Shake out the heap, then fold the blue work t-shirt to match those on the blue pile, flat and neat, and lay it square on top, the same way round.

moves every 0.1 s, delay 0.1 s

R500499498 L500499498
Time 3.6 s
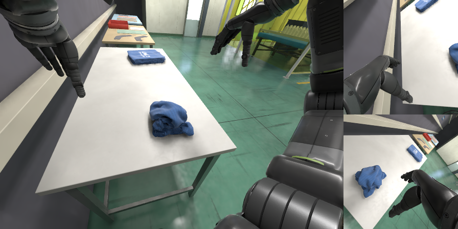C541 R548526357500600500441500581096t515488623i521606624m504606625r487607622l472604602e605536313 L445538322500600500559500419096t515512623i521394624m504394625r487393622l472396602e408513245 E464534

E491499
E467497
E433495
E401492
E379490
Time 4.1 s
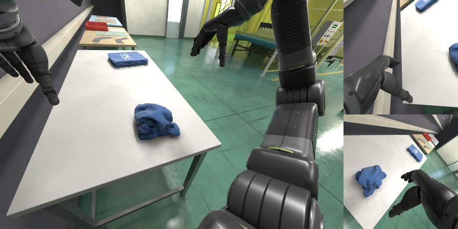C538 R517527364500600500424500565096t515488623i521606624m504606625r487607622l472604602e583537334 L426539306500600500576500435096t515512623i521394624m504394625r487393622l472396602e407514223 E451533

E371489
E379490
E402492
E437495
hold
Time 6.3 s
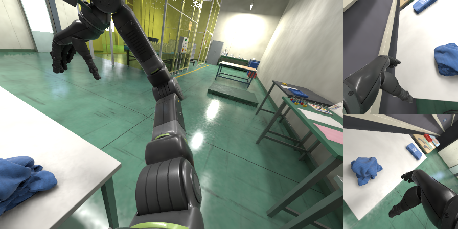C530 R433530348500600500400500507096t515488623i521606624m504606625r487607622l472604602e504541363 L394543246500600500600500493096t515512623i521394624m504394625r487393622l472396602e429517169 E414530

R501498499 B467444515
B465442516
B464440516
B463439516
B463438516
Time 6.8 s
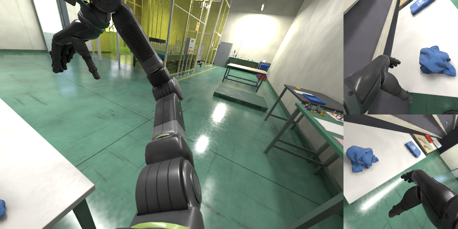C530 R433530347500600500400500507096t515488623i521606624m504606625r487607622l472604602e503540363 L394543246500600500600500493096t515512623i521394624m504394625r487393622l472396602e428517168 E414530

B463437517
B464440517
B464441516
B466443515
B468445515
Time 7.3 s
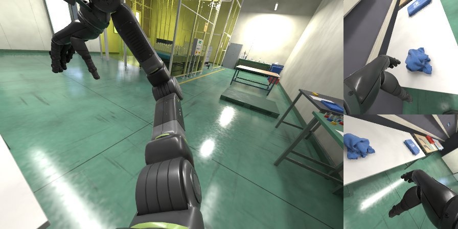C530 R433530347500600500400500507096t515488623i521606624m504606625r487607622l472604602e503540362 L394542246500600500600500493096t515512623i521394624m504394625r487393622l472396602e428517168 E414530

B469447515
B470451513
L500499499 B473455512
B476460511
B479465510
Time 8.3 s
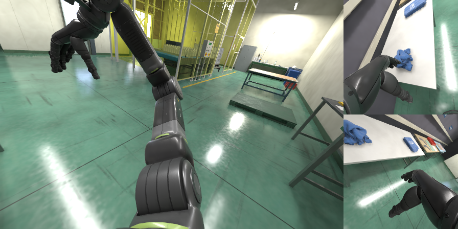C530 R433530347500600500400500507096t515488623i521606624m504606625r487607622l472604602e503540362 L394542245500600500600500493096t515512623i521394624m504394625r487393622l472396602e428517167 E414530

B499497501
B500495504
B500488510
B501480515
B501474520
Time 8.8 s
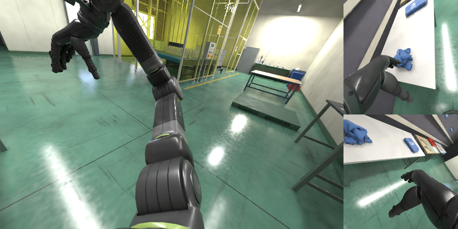C529 R433529348500600500400500507096t515488623i521606624m504606625r487607622l472604602e503541364 L394543246500600500600500493096t515512623i521394624m504394625r487393622l472396602e429517170 E414530

B501468524
B501463529
B501458533
B501453536
B502449539
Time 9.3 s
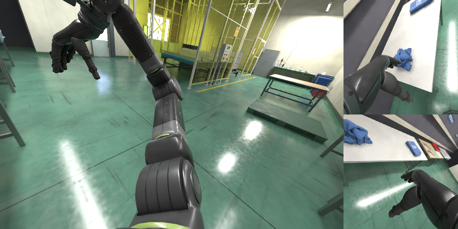C530 R433530348500600500400500507096t515488623i521606624m504606625r487607622l472604602e503541363 L394543246500600500600500493096t515512623i521394624m504394625r487393622l472396602e429517169 E414530

B502446542
B503442545
B503441546
B503440546
B502439547
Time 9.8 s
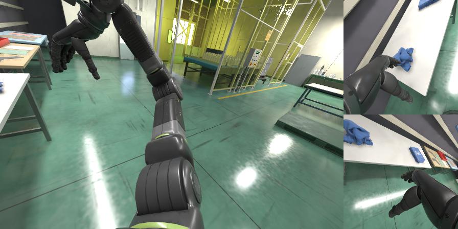C530 R433530347500600500400500507096t515488623i521606624m504606625r487607622l472604602e503540363 L394543246500600500600500493096t515512623i521394624m504394625r487393622l472396602e428517168 E414530

B502440547
B503441545
B503442544
B502445542
B502448541
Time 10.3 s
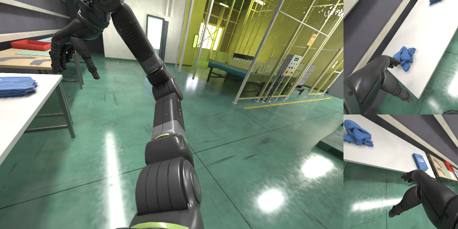C530 R433530347500600500400500507096t515488623i521606624m504606625r487607622l472604602e503540362 L394543246500600500600500493096t515512623i521394624m504394625r487393622l472396602e429517168 E414530

B502452537
B502457533
B501461530
B501467526
B500473521
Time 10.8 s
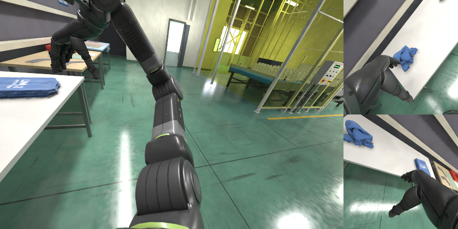C530 R433530347500600500400500507096t515488623i521606624m504606625r487607622l472604602e503540362 L394543245500600500600500493096t515512623i521394624m504394625r487393622l472396602e429517167 E414530

B500479516
B500486511
B500492506
B501496503
B502495502
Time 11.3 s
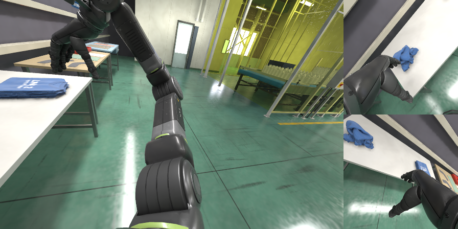C530 R433530347500600500400500507096t515488623i521606624m504606625r487607622l472604602e503540362 L394542245500600500600500493096t515512623i521394624m504394625r487393622l472396602e428517167 E414530

B504489503
B506483506
B509476508
B511470510
B512465512
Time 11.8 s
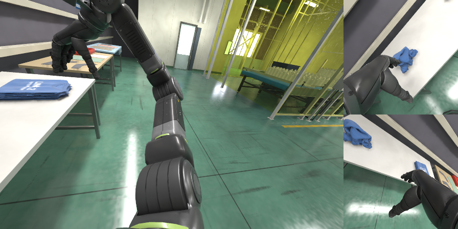C530 R433530348500600500400500507096t515488623i521606624m504606625r487607622l472604602e503541363 L394543246500600500600500493096t515512623i521394624m504394625r487393622l472396602e428517169 E414530

B514460514
B516456515
B518452516
B520448518
B521444519
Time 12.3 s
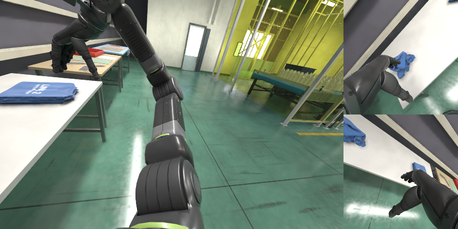C530 R433530348500600500400500507096t515488623i521606624m504606625r487607622l472604602e503541363 L394542246500600500600500493096t515512623i521394624m504394625r487393622l472396602e428517169 E414530

B522442520
B522442520
B522440520
B523439521
B523439521
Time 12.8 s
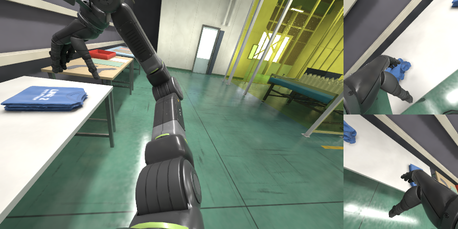C530 R433529347500600500400500507096t515488623i521606624m504606625r487607622l472604602e503540363 L394542246500600500600500493096t515512623i521394624m504394625r487393622l472396602e428517168 E414530

B522440520
B522440521
B522443520
B521446519
B519450517
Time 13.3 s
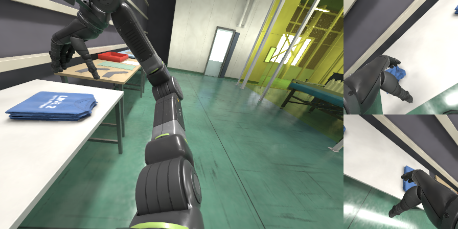C530 R433530347500600500400500507096t515488623i521606624m504606625r487607622l472604602e503540362 L394543246500600500600500493096t515512623i521394624m504394625r487393622l472396602e429517167 E414530

B517453516
B515457515
B514461513
B512467511
B510472509
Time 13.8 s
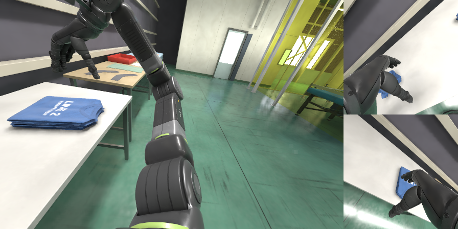C530 R433530347500600500400500507096t515488623i521606624m504606625r487607622l472604602e503540362 L394543245500600500600500493096t515512623i521394624m504394625r487393622l472396602e429517167 E414530

B508477508
B506484506
B504490504
hold
hold
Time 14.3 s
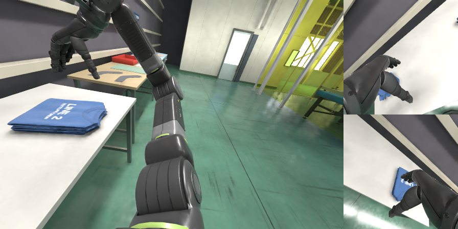C530 R433530347500600500400500507096t515488623i521606624m504606625r487607622l472604602e504540362 L394543245500600500600500493096t515512623i521394624m504394625r487393622l472396602e429517167 E414530

hold
E506501
E525502
E553505
E584508
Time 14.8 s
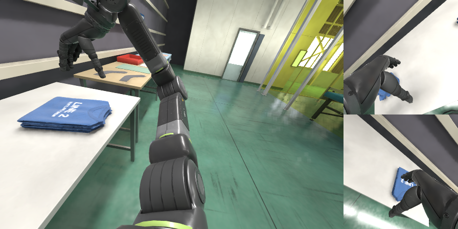C531 R444529353500600500401500516096t515488623i521606624m504606625r487607622l472604602e516540362 L396542256500600500599500484096t515512623i521394624m504394625r487393622l472396602e423516175 E419530

E613511
E636512
E651514
E657514
E655515
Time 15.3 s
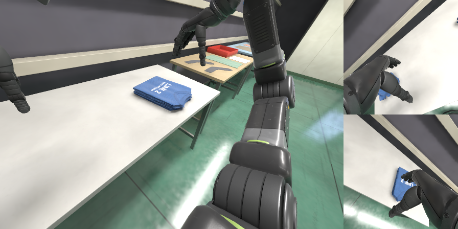C541 R541526360500600500437500578096t515488623i521606624m504606625r487607622l472604602e600536319 L440539319500600500563500422096t515512623i521394624m504394625r487393622l472396602e407513240 E461534

E643513
E623512
E596509
E563506
hold
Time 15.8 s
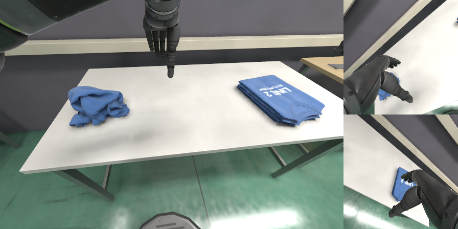C546 R611524311500600500495500600096t515488623i521606624m504606625r487607622l472604602e634534242 L505537337500600500505500400096t515512623i521394624m504394625r487393622l472396602e432511293 E497538

hold
hold
hold
hold
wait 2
L481504502
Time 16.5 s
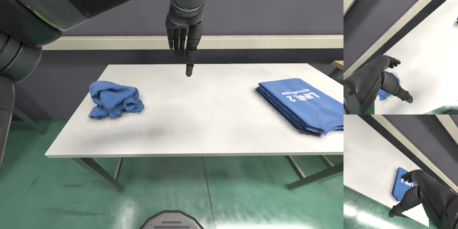C547 R614524306500600500500500600096t515488623i521606624m504606625r487607622l472604602e635534236 L510537337500600500500500400096t515512623i521394624m504394625r487393622l472396602e435511297 E500538

L464509504
L456511506
L457512506
L458512505
L460511505
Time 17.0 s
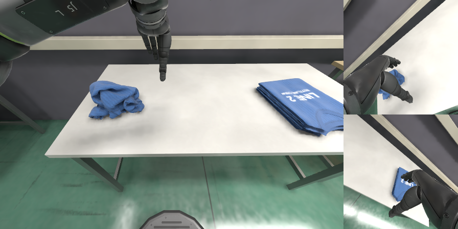C547 R614524306500600500500500600096t515488623i521606624m504606625r487607622l472604602e635534236 L489543340500600500500500400096t515512623i521394624m504394625r487393622l472396602e416517295 E500538

L460511505
L458511505
L457511506
L458511506
L459511505
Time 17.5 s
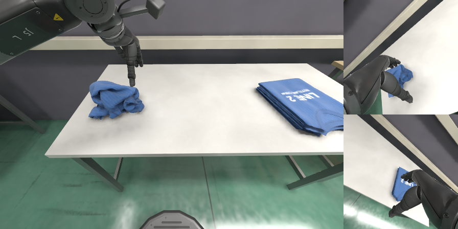C547 R615524306500600500500500600096t515488623i521606624m504606625r487607622l472604602e635534236 L467550344500600500500500400096t515512623i521394624m504394625r487393622l472396602e398526288 E500538

L459511505
L458511506
L458511506
L458511505
L458512505
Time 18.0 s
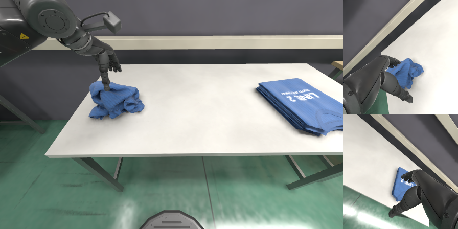C547 R615524306500600500500500600096t515488623i521606624m504606625r487607622l472604602e635535236 L445556347500600500500500400096t515512623i521394624m504394625r487393622l472396602e384534279 E500538

L458511505
L458511506
L458511506
L459512505e486508481
L459512505e487507481
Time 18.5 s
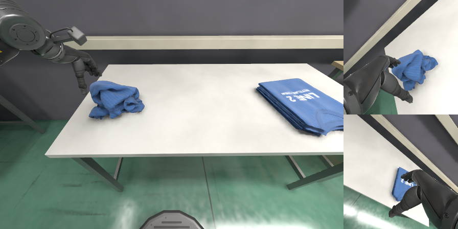C547 R615524306500600500500500600096t515488623i521606624m504606625r487607622l472604602e635535236 L423563351500600500500500400096t515512623i521394624m504394625r487393622l472396602e375540268 E500538

L458511505e489507483
L459511506
L462510506
L477506503
L491502500501499500500
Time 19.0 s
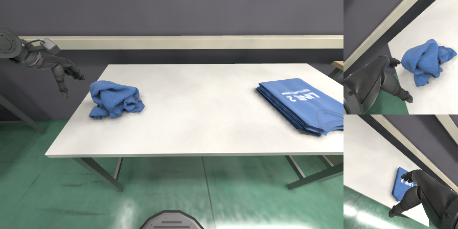C547 R615523306500600500500500600096t515488623i521606624m504606625r487607622l472604602e636534236 L404569354500600499500499400096t515512623i521394624m504394625r487393622l472396602e371543262 E500538

hold
hold
hold
hold
L500498499
hold
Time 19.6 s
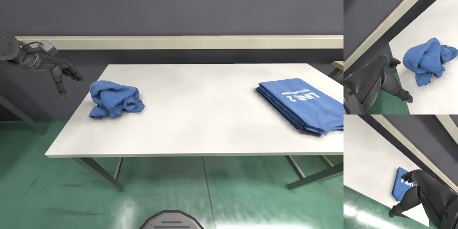C547 R615523306500600500500500600096t515488623i521606624m504606625r487607622l472604602e635534236 L403569354500600500501500400096t515512623i521394624m504394625r487393622l472396602e371543261 E500538

hold
hold
L502508495503500500500t500495501i500505501m500506500r500506500l500504502
L504518492506500500500t500489501i500511501m500511500r500511500l500508504
L504522491506500500500t500489501i500512501m500512500r500512500l500507504
L505522491507500500500t500488500i500512500m500512500r500512500l500505502
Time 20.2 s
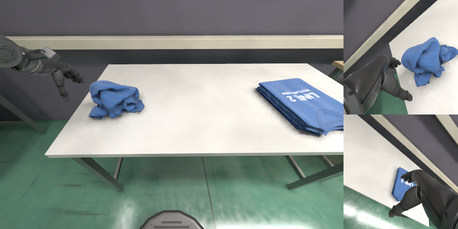C547 R615523306500600500500500600096t515488623i521606624m504606625r487607622l472604602e635534236 L405574352500600506501506400086t515504624i521403626m504402625r488402622l472402605e368546256 E500538

L505522491507500500500t500496500i500501500m500501500r500506500l501506502
L505522491507500500500t500482500i500508500m500505500r500506500l501507503
L505522492507500500500t500496500i500503500m500504500l500506502
L505522492506500500500t500498500i500503500r500503500
L504521492506500499500t500496500i500503500
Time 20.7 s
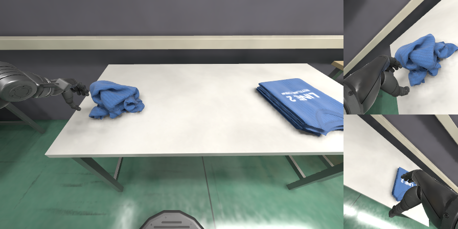C547 R615523306500600500500500600096t515488623i521606624m504606625r487607622l472604602e635534236 L407586349499598519501519402061t515489625i521414626m504412625r488413622l473411609e365550248 E500538

L504522492507500499500t500502500i500501500m500502500
L503522498
L502521504502501500500
L501521508
L500522509
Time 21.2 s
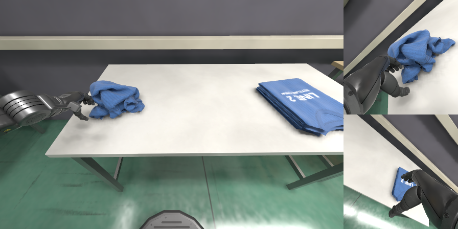C547 R615523306500600500500500600096t515488623i521606624m504606625r487607622l472604602e635534236 L409598348500596526500526404062t515492625i521415626m504414625r488414622l472412609e365553247 E500538

L499521510
L499519509
L499512505e503500508
hold
hold
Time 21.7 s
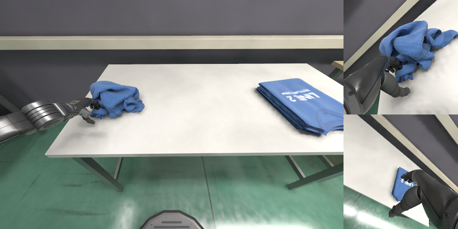C547 R615523306500600500500500600096t515488623i521606624m504606625r487607622l472604602e636534236 L409608353500597526500526403062t515492625i521415626m504414625r488414622l472412609e366555251 E500538

L500499499
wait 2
Lt500497500i500503500m500505500r500504500l500505500
Lt500496500i500504500r500505500l500506500
L500500500t500496500i500504500m500505500r500505500l500505500
Lt500496500i500504500m500505500r500505500l500505500
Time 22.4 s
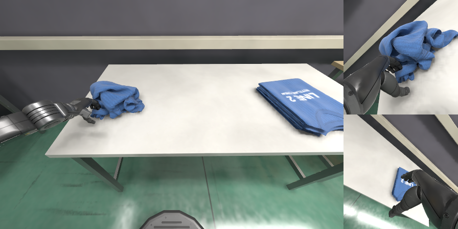C547 R615524306500600500500500600096t515488623i521606624m504606625r487607622l472604602e635535236 L409607353500596526500526404056t515489625i521418626m504418625r488418622l472418609e366555251 E500538

Lt500496500i500505500m500505500r500505500l500506500
Lt500496500i500505500m500505500r500505500l500505500
Lt500496500i500505500m500505500r500505500l500505500
Lt500496500i500506500m500505500r500505500l500505500
Lt500495500i500506500m500505500r500505500l500505500
